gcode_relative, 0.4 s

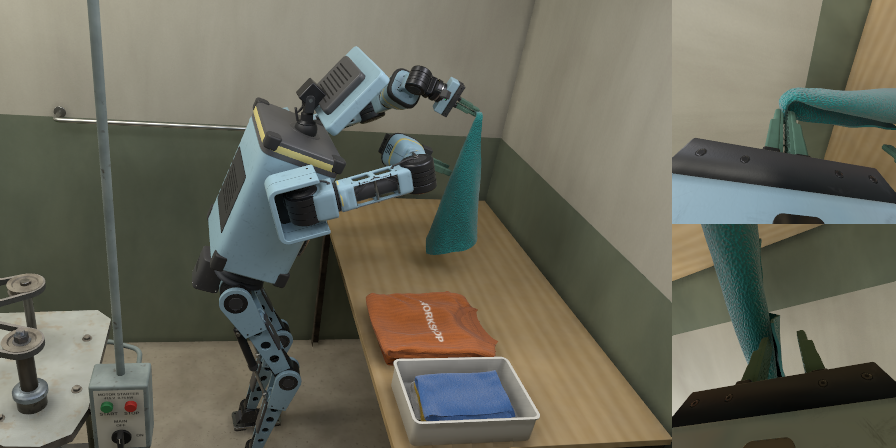R 577 31 1187, 94 -15 -31, 16 99 0, 36. L 618 4 1402, 90 -22 -37, -36 10 -93, 4. Base. Camera -276 -1764 1981, 23 85 -47, 97 -21 11

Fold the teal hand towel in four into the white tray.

T1 G91 G1 X12.9 Y-3.5 Z-0.9
T2 G91 G1 X0.0 Y0.0 Z0.0 A0.0 B0.0 C0.0 S0.0
